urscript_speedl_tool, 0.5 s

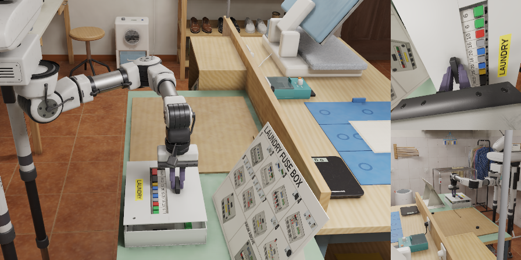R -22 780 1036, 1 100 0, -99 1 -10, 13. Base. Camera 881, 2 50 87, 100 -4 0

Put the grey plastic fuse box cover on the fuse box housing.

speedl(in_tool([0.000, -0.001, 0.019, -0.01, 0.01, 0.00]), a=5)
rq_move(255)
set_base([0.000, 0.000, 0.000])
